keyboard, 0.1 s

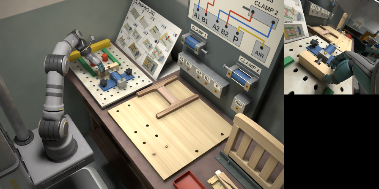R -223 993 1171, 24 95 19, 61 0 -80, 29, tips 13 17 105, 17 59 106, 3 58 106. Base. Camera 1078, 0 71 70, 100 0 0

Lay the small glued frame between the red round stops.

> d10 r8 s5 i1 q2 l1 z24 thumb 0 -5 0 index 1 5 0 middle 0 5 0
